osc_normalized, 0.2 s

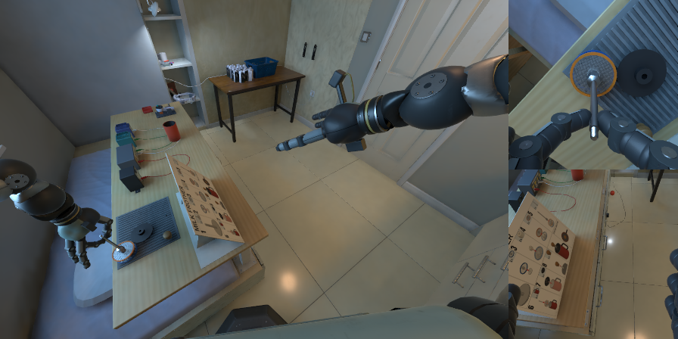R 479 -168 499, 64 44 -63, 57 -82 0, 126, tips 0 -75 145, 23 74 147, 0 74 147, -23 74 147. L 425 475 167, 1 0 -100, 91 -41 1, 2, tips 0 11 144, 23 -78 145, 0 -8 146, -23 -79 145. Base. Camera 134 -8 739, 70 -7 -71, -10 -99 0

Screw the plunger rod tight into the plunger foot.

[0.000, 0.000, 0.000, 0.000, 0.000, 0.000, -1.00, 0.000, 0.000, 0.000, 0.000, 0.000, 0.000, 0.000, 0.000, 0.000, 0.000, 0.000, 0.000, -0.001, 0.001, 0.000, -0.001, 0.000, -0.669, 1.00, 0.000, 0.000, 0.000, 0.000, 0.000, 0.000, 0.000, 0.000, 0.000, 0.000, 0.000, 0.000, 0.000, 0.000, 0.000]
